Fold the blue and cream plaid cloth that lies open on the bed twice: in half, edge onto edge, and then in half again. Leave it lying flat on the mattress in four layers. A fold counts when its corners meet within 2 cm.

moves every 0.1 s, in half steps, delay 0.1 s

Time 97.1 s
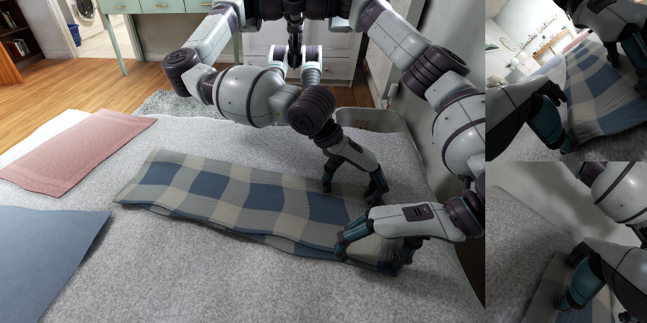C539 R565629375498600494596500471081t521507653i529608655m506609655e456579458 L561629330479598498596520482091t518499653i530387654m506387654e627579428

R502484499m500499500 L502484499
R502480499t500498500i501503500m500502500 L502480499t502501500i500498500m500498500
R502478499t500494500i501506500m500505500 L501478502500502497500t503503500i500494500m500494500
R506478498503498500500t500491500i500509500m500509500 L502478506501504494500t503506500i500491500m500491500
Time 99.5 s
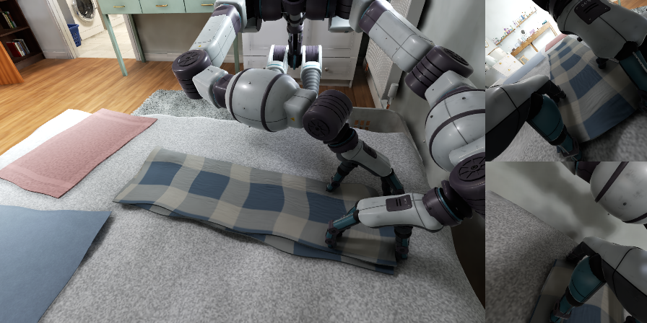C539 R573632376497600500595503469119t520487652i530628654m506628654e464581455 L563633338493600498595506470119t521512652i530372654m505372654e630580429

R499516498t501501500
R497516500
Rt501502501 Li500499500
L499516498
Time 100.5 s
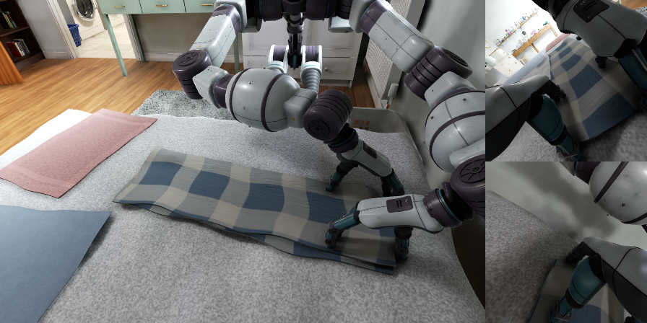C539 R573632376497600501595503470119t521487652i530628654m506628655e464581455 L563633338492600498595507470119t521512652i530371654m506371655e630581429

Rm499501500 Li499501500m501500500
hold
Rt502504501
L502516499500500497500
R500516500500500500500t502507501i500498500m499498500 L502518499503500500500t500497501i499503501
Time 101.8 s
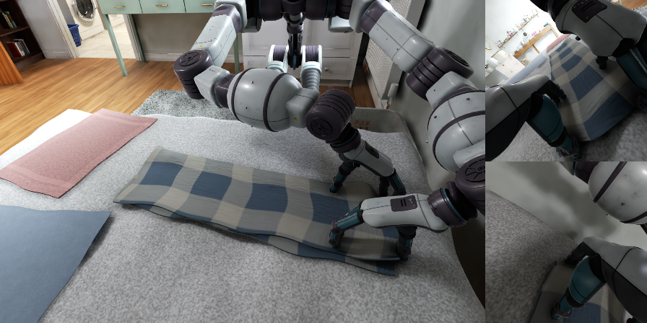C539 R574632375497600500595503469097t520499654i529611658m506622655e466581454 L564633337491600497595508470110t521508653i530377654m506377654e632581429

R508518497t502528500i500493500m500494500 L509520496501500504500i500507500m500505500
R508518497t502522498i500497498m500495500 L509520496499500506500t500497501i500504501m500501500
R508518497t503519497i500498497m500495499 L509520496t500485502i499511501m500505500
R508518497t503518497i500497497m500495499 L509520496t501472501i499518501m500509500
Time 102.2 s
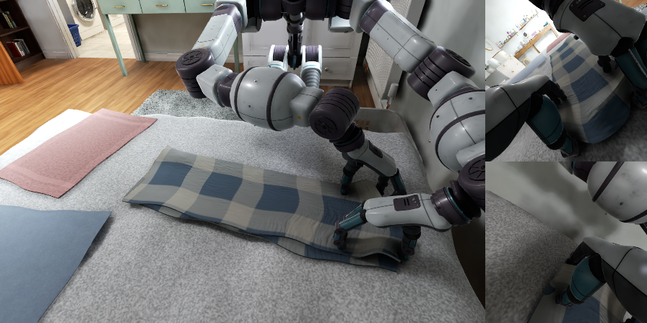C539 R575631375496600501595504469066t520521655i529600659m506613655e468580454 L566633337490599495595508470102t521504653i530382654m506382654e633582430

R508518497t503520494i500488495m500486498 L509520496502500506500t501463500i499524501m500512500
R508516497t503515496i500490497m500487499 L508520497500500507500t502464499i500521500m500510500
R509516496502500499500t503509498i500494498m500491500 L506520498500500507500t503469496i500519498m500510499
R506514495t502499500i500499499m500496500 L506520498i500516497m500512499
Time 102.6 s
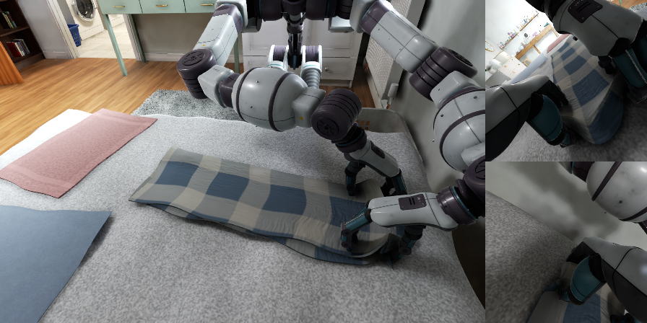C539 R576632375496600501595504469044t520532652i530593654m506600654e469580453 L567632336489599494595509470056t520474654i530402655m506394654e635582430

R508512497t501489501i500505500 L508516497501500504500t501493497i500510498m500508499
R509512498t501483501i500509500m500503500 L509514496t499511501i500499500m500500501
Rt501478501i500514500m500507500 L508514497498500501500t498524503i500489501m500492501
Rt502478501i500510500m500507501 Lt499526502i500487501m500491501
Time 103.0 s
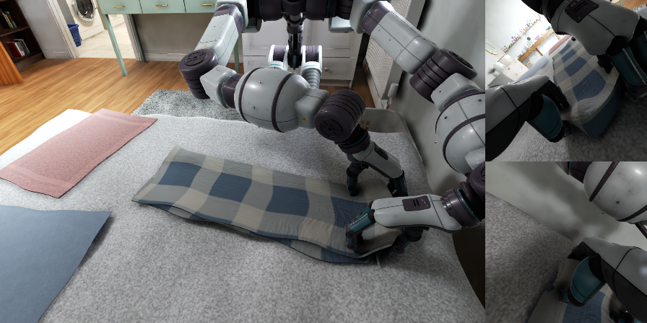C539 R578632374496600501595505469056t520523652i530599654m506600654e471580453 L568633336485599494594512469042t522466651i530407654m506402654e635583431

Rt502481500i500504500 Lt499526502i500487501
R499512498t502486500 L503518498t500524500i500491500
R499512498 Lt501522500i500494500
Rt501495500 Lt501520499
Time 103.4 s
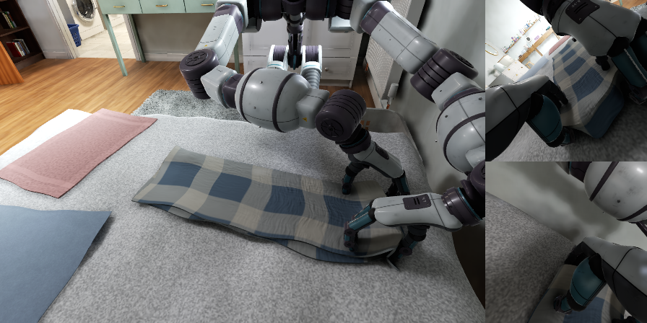C539 R578632374496600501595504469082t521504653i530606654m506605654e471580453 L568632336486599493594511469071t520485653i530392655m506394654e636582431

Rt501499500 Lt502517499
Rt501501500m500501500 Li500501499
R499512498t501502500 Lt503510500
Rt501504501m500502500 Lt503507500i500502500
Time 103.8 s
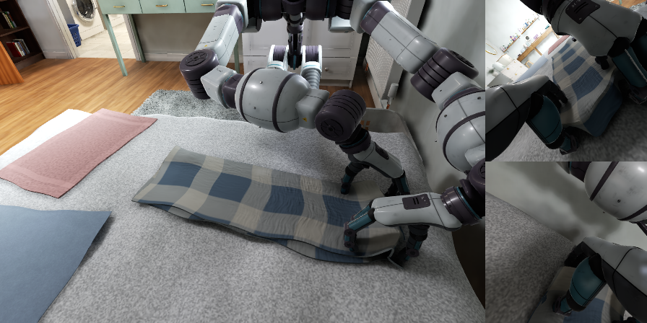C539 R578632374496600501595504469083t522503653i530606654m506605654e470580453 L568632336487599493595510469083t520496652i530391654m506394654e636582431

Rt501505501 Lt503505500i500502500
Rt501506501 Lt503503500i500503500
Rt501507500 Lt503502500i500503500
Rt501508500 Lt503500500
Rt501509500 Lt503499501i499502501
Rt500509500 Lt503498501i499502501
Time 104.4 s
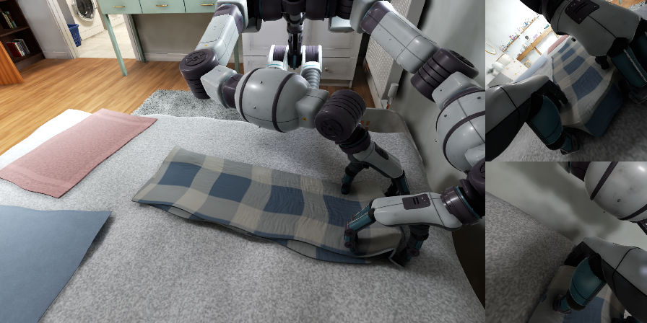C539 R578632374496600501595505469080t522506653i530606654m506606654e470580453 L568632336488599493595510469083t521497653i530393654m506394654e636582431

Lt503496501
Rt500508500m499500500 Lt503496500i500502500
Rt500508501m499500501 Lt503495500i500502500
Lt503494501
Lt503493501
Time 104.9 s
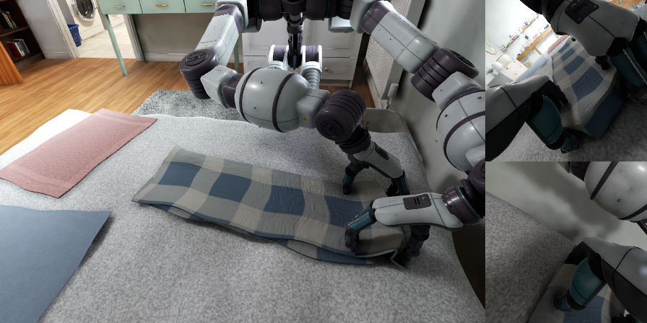C539 R578632374495600501595505469076t521510653i530606654m505606655e470580453 L569632336488599493595510469081t521495653i529394655m506394654e636582431

Rt501506500 Lt503492501
Lt503491500
L500518500501498502500t503491500
R502514499502500499500 L497518500500498497500t503490500i501502499
R502516499501500502500 L496516501501500494500t503491500
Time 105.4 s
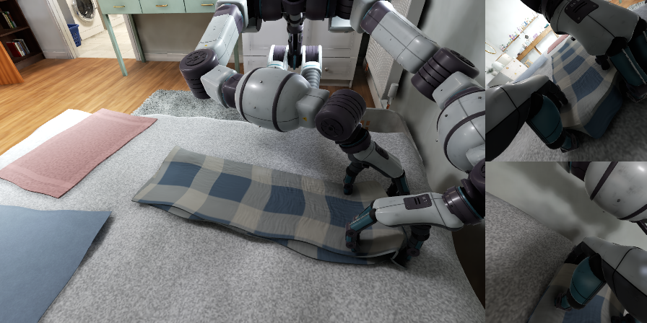C539 R578632374496600501595505469074t521511653i530606654m505606655e471580453 L569632336489599492595508470077t521492653i529394655m506394654e636582431

Rt501504500m500500499
Rt500502500i500499500 L502516499t499498500i500503500m500502500
R503514498t500504500i500496500m500498500 L506516498t498495500i500505501m500502500
R505514496t501511499i500492500m501496500 L506518498t499489500i500510501m500505500
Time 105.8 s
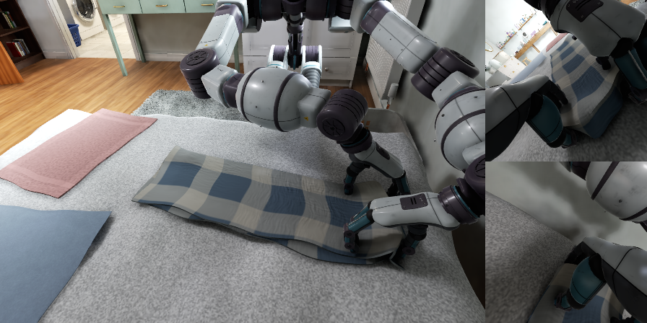C539 R578632374495600501595506469074t521512653i530606654m505606654e471580453 L569633336490599492595507469070t523485653i530395654m506395654e636582431

R506514495t501523498i500486500m501492500 L508518497500500500500t500482498i500515499m500507499
R506514495t502524497i500485499m500492499 L509518496t501473496i500521498m500510499
R508514497t502528496i500482498m500489499 L512518496500500500500t501476495i500521497m500511498
R508514497501500502500t502519497m500490499 L512518496t500485497i500518498m500510499
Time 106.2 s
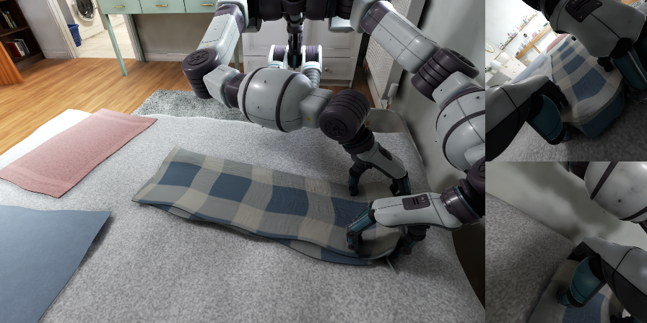C539 R579632374494600502595506469049t521526652i530592654m506597654e473580452 L569633336489599492595508469040t523465651i529405654m506403653e636582431

R508514497t501510499i500494499m500494500 L512518496502500499500t500496500i500512499m500507500
R508514497t501507499i500496500m500495500 L511518495t499502501i500508500
R508514497t501504500i500498500 L511518495t499508502i500502500m500500501
R508516497502498499500t501508499i500496500m500496500 L511520495500500497500t498513502i501500500m500500501
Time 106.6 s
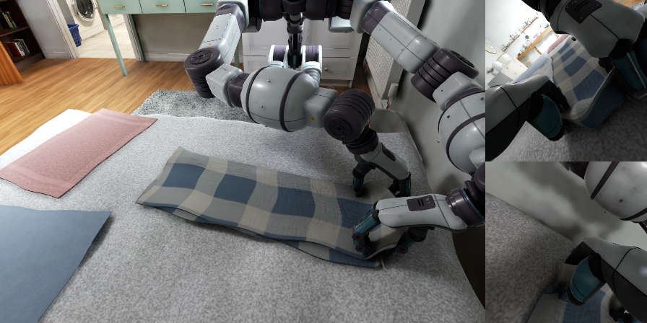C539 R581632373493600502595507469041t521529652i530588654m506591654e475579452 L570633335488599493595510469027t523459650i529412654m506411653e636582431

R508516497t501508499 L514520495500500500500t499514502i501498500m500499501
R508516497500500500500t502515497i500493499m500495499 L512520496t499508502i501498501m500502501
R509516496500500500500t502521496i500490498m500494499 L512520496502498499500t500501501i500500501m500499500
L509520496t501493500i500506500m500502500
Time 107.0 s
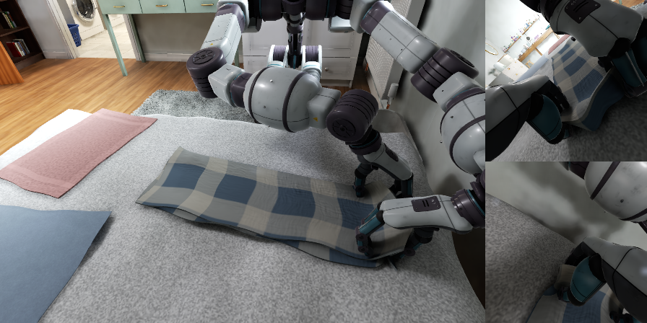C539 R582632373492600502595509470038t520528653i530585654m506588654e477579451 L572633335486599493595511469039t521468652i530408654m506410655e636582431

R505514496502500499500t502519496 L508520497t501487497i500512498m500505498
R503514498t502515497i499494499 Lt502485496i500514497m500507498
Rt502512498i499496500m500498500 Lt501490498i500512498
Rt502509499i500498500m500499500 Lt500497500i500508499m500502500
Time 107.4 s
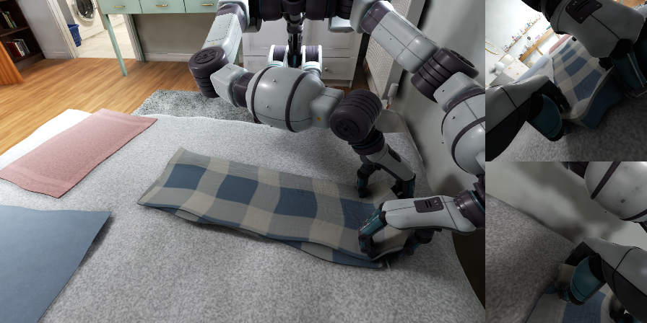C539 R582632373491600503595509470035t520529653i530584653m506586653e478578451 L572633335486599494595512470024t522457650i530411654m506413653e636582431

Rt502507499i500499500 Lt500502502i500506500
Rt502506499m500499500 Lt499504502i500504500
Rt502505499i500500501 Lt499505502m500501501
Rt502504500m500500501
Rt502504500i500501500 Lt500504501i500503500
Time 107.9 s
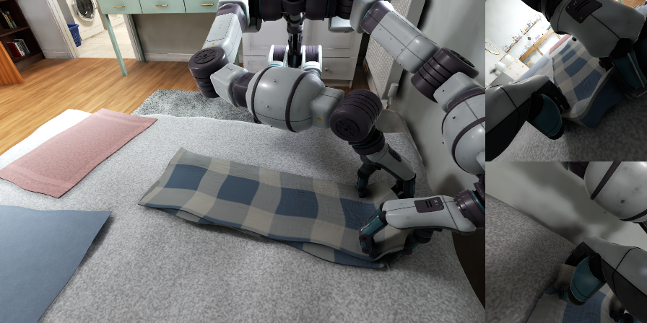C539 R583632373492600503595509470037t520528653i530584654m506587654e478579451 L573633335486599494595512470026t522459652i529411654m506414654e636582431

Rt502503500 Lt500504501
Ri500501500 Lt500504501
Lt500504501
Rt502504500 Lt500504501
R503516498501500502500t502509499i500496499m500498499 L506518498500500500500t500505501
R505514496502500503500t503515497i500492498m500496498 L509518496501500502500t500506501i501500500
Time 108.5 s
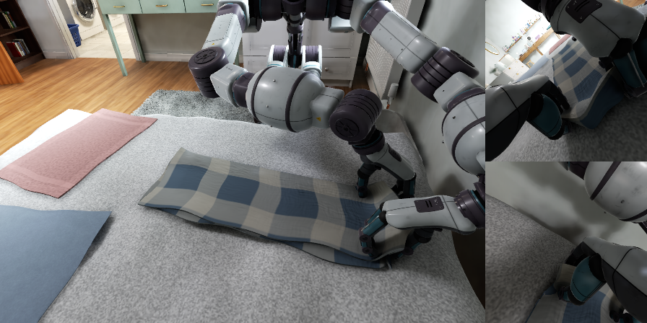C539 R583632373492600503595509470038t520528653i530586654m506587655e478578451 L573633335486599493595512470028t522461652i529411655m506414654e636582431

R506512495502500503500t503521496i499490498m500494498 L512518496t500504501
R506512495502500503500 L512516496501500502500t500498499i500505499m500502499
R508512497501500504500 L512516496501500502500t501491498i500510498m500505499
R508512497t503518496i500491498 L512516496501500502500t501486496i500514497m500506498
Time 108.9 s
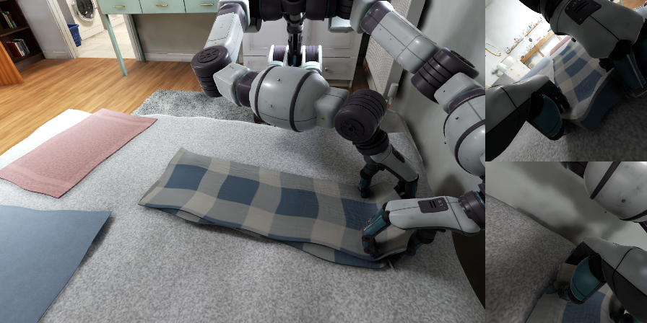C539 R584632372489599504595512470032t520531653i530582654m506584653e481577450 L574633334483598494594515470028t521460652i530410655m506414654e636583431

R508512497501500502500t503519495m500496499 L509516496502500503500
R508512497502500503500i500492498 L511516495502500503500m500505499
R509512496502500506500 L512514496502500503500
R508512497502500506500t503516496 L512516496502500503500
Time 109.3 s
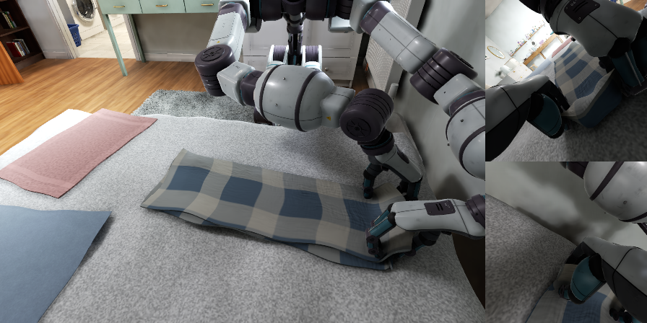C539 R585632372486599505594514470024t520537652i530580653m506582653e484576449 L575633334479598495594518470016t523453650i530415654m506416654e635583431

R505512496i500494499m500497500
Lt500494499i500509499m500505499
R502512499t502514497i500494499
Rt502515497i499493499m500497500 Li500509498
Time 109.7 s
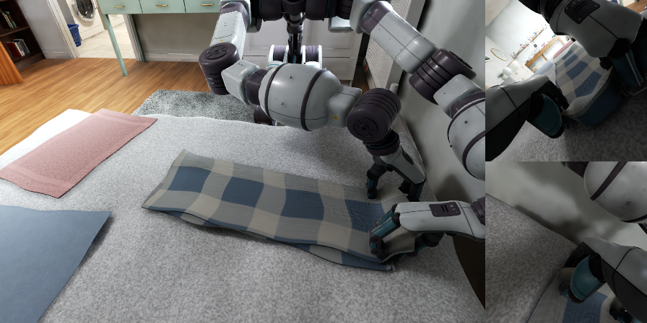C539 R586632372484599505594517470023t521536652i530578653m506580653e486575449 L576633334477597496593520470015t523452650i530417654m506416654e635583431

Lt500493498i500510497m500506498
Rt502516496 Lm500507499
Rt503517496i500492498m501496499 Li500509498
hold
Lm500506498
R499514498m500496499 Lt500492498i500509498
hold
Rt502517495
Li500509498m500507499
hold
R499512498 L503514498
R499510498 L503512498t500491497i500510498
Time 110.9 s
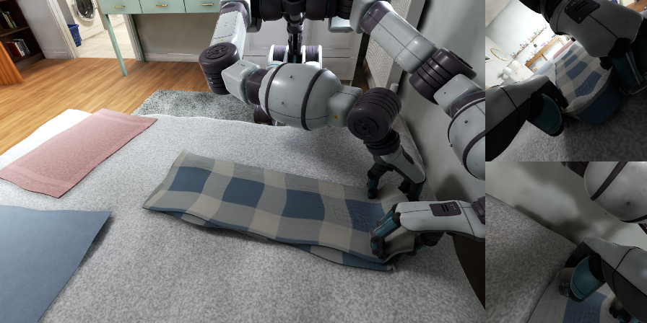C539 R586632372484599505594517470022t521536653i530578653m506579654e486575449 L576633334478597496593520470011t523451651i530420654m506419654e635583431

R499508498
R499506498 L503510498m500507498
R499504498 L503508498i500509497
L503506498i500509497
R499502498 Lt501491497
R499500498 L503504498
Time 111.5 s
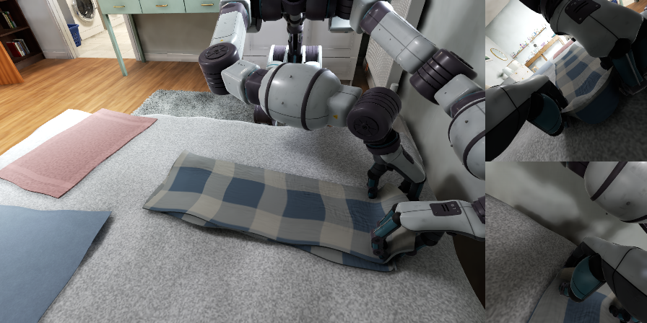C539 R586632372484599505594517471021t521537652i530578654m506579654e486575449 L576633334478597496593520470009t522450651i530422654m505420654e635582431

R499500498t502516496 L502502499
R499500498i500491498 L502502499m501506498
R499498498m500496499 L502500499
R499498498t502514496 L502498499
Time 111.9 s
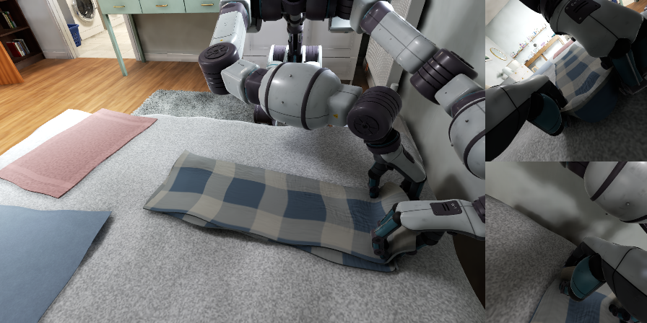C539 R586631372484599505594517470017t521541652i530578654m506578654e486575449 L576632334478598496593520470007t523450651i530423653m506421654e635582431

R497496500i499490497m500496499 L500498500
R498496501m500496499 L500496500
R497494500t502514496 L499494498t500492497
R497490500 L497490500
